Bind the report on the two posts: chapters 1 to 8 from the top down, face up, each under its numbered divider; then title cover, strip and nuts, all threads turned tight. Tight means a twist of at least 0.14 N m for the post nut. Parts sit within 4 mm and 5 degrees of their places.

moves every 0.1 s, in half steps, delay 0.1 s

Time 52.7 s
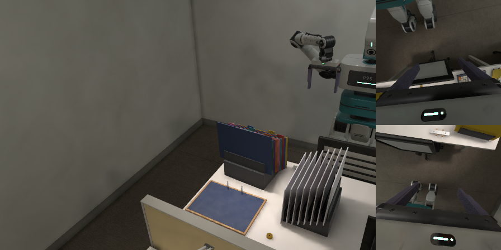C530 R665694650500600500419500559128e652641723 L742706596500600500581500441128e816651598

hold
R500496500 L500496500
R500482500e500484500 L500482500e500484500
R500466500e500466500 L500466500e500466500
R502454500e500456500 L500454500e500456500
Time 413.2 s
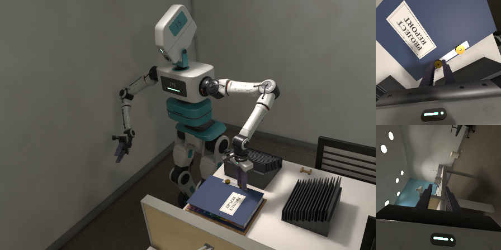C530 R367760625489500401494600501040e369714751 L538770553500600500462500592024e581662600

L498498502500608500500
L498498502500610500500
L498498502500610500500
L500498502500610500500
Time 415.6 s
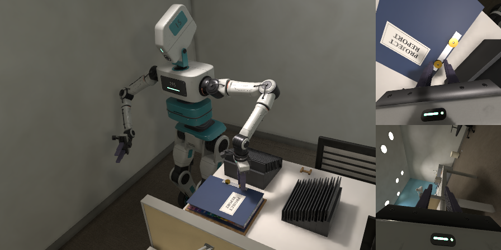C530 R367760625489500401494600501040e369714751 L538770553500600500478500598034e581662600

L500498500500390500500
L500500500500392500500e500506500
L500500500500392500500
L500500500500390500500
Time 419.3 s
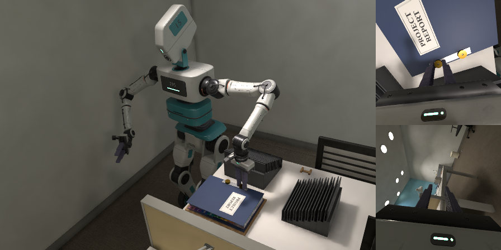C530 R367760625489500401494600501040e369714751 L538770553500600500443500582024e581662600

L498500500500608500500
L498500502500610500500
L498500502500610500500
L498500502500610500500
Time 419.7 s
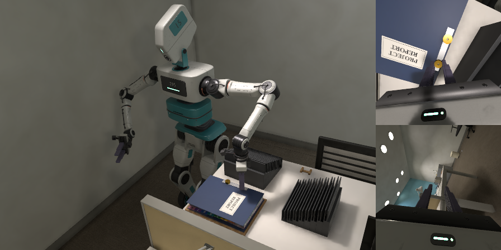C530 R367760625489500401494600501040e369714751 L538770553500600500523500597024e581663600

L500500502500610500500
L500500502502608500500
L500500502502608500500
L500500502500610500500
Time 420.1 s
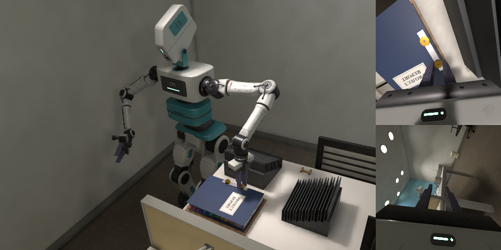C530 R367760625489500401494600501040e369714751 L538770553500600500587500549024e581663600

L500500502500610500500e505504505
L500500502500602500510
L500498502500564500500
L500498502502518500500
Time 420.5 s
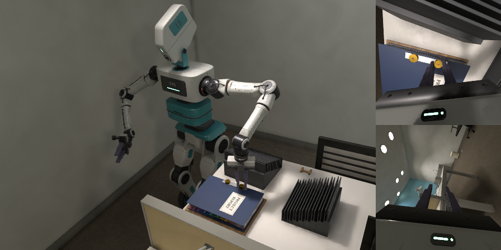C530 R367760625489500401494600501040e369714751 L538770553500600500596500471024e582663601

L500498502500460500500
L500500500500414500500
L502500498500394500500
L500500498500390500500
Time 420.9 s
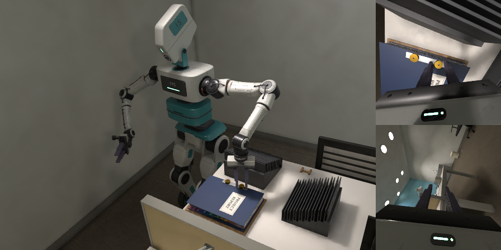C530 R367760625489500401494600501040e369714751 L538770553500600500600500493034e581663601

L500500500500390500500
L500500500500392500500
L500500500500392500500
L500500500500390500500e500504500
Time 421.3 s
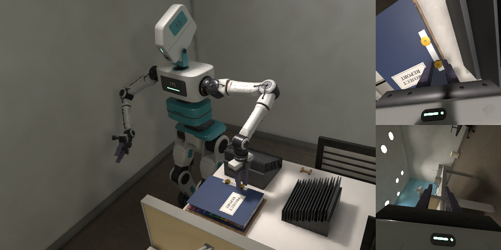C530 R367760625489500401494600501040e369714751 L538770553500600500573500569034e581662600

L500500500500390500500
L500500500500392502500
L500500500500392502500
L500500500500390500500
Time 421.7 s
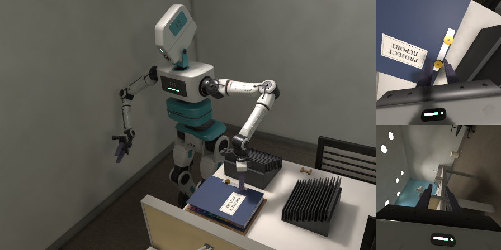C530 R367760625489500401494600501040e369714751 L538770553500600500499500600034e581663600

L500500500500390500500
L500500500500392500500e504506503
L500500500500392500500
L500500500500392500500
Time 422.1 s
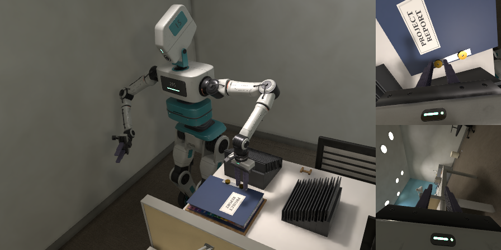C530 R367760625489500401494600501040e369714751 L538770553500600500425500566034e581663601

L500500500500390500500
L500500500500390500500
L500500500500392500500
L500500500500392500500
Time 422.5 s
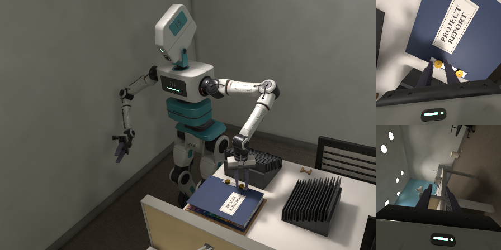C530 R367760625489500401494600501040e369714751 L538770553500600500401500490034e581662601

L500500500500390500500
L500500500500390500500
L500500500500392500500
L500500500500400500487e504508503
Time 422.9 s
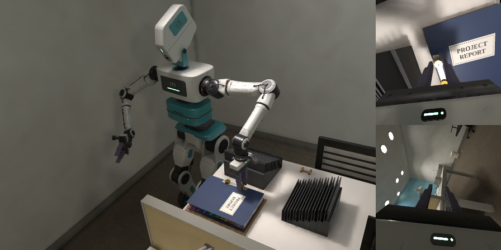C530 R367760625489500401494600501040e369714751 L538770553500600500441500420034e581662600

L500500500500434500500
L500500500500474500500
hold
L500500502
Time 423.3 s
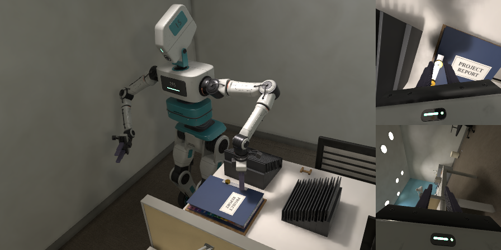C530 R367760625489500401494600501040e369714751 L538770553500600500487500401026e581663601

hold
L500500502500500500494
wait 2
L500500502502546500500
L500500502502592500500
L500500502500608500500
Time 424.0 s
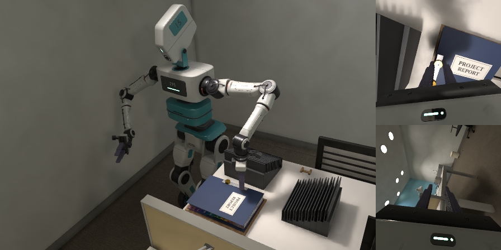C530 R367760625489500401494600501040e369714751 L538770553500600500473500404025e581663601

L500500502500608500500
L500500502500608500500
L500500502500610500500
L500500502500610500500
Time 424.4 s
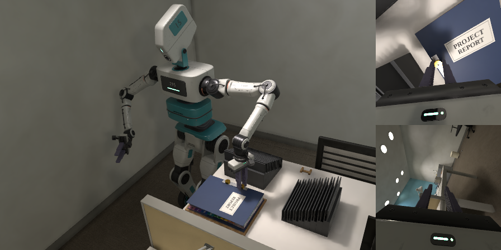C530 R367760625489500401494600501040e369714751 L538770553500600500411500454024e581662600

L500500502500610500500
L500500502500608500500
L500500502500608500500
L500500502500610500500e500506500
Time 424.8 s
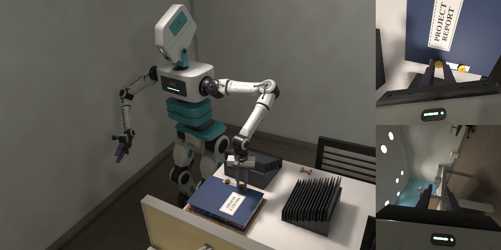C530 R367760625489500401494600501040e369714751 L538770553500600500406500534024e581662600

L500500502500610500500
L500500502500608500500
L500500502500600500500
L500500502500564500500
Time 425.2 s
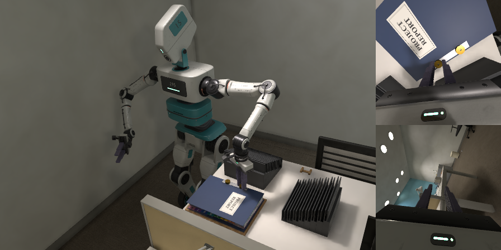C530 R367760625489500401494600501040e369714751 L538770553500600500462500592024e581662601

hold
hold
hold
L500500502500522500504
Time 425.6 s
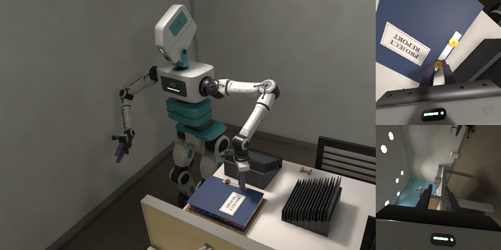C530 R367760625489500401494600501040e369714751 L538770553500600500489500599024e581662600

L500500502500546500500
L500500502500554500500
L500500502500552500500
L500500502500538500500
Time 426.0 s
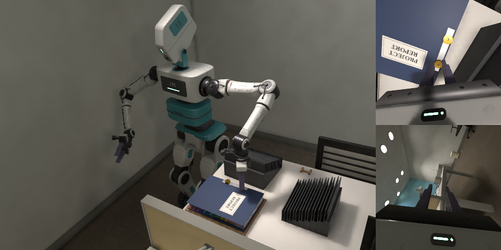C530 R367760625489500401494600501040e369714751 L538770553500600500516500599024e581662600

L500500500500492500500
hold
hold
hold
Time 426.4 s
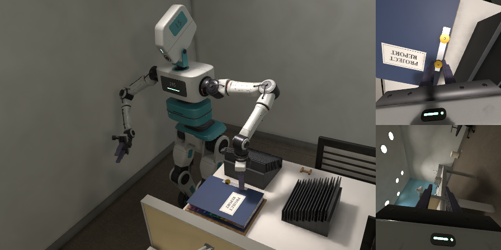C530 R367760625489500401494600501040e369714751 L538770553500600500523500597024e581662600

hold
L500500500500520500500
L500500500500542500500
L500500500500550500500
L500500500500550500500
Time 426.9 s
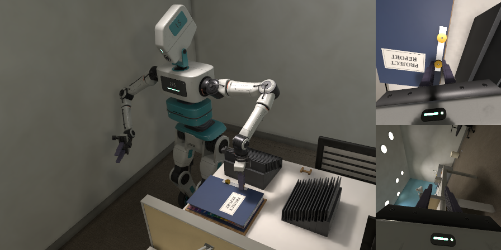C530 R367760625489500401494600501040e369714751 L538770553500600500537500593024e581662600

L500500500500552500500
L500500500500552500500
L500500500500552500500
L500500500500484500500
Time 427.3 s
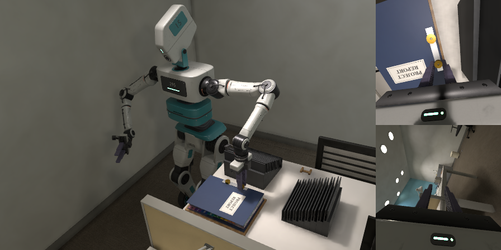C530 R367760625489500401494600501040e369714751 L538770553500600500569500573026e581662600

hold
L500500500500486500500
hold
hold
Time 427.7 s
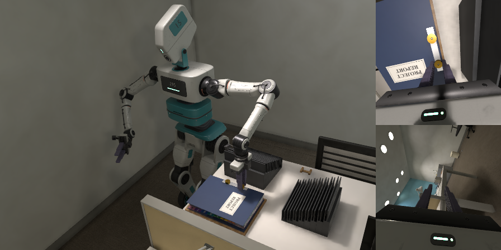C530 R367760625489500401494600501040e369714751 L538770553500600500563500577025e581662600

L500500500500524500500
L500500500500548500500
L500500500500556500500
L500500500500554500500
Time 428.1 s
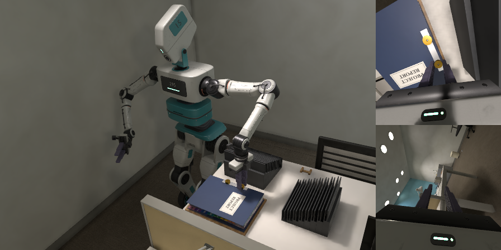C530 R367760625489500401494600501040e369714751 L538770553500600500579500561026e581662600

L500500500500540500490
L500500500500526500500
L500500500500520500500
L500500500500518500500
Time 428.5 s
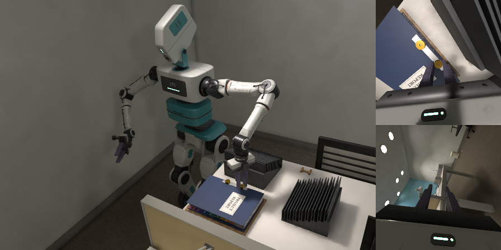C530 R367760625489500401494600501040e369714751 L538770553500600501593500538025e581662600

L500500500500518500500
L500500500500516500504
L500500500500510500500
hold
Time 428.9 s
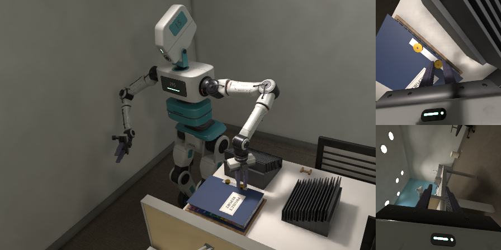C530 R367760625489500401494600501040e369714751 L538770553500600501597500525024e581662600

hold
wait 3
L500500500500522500500
L500500500500546500500
L500500500500556500500
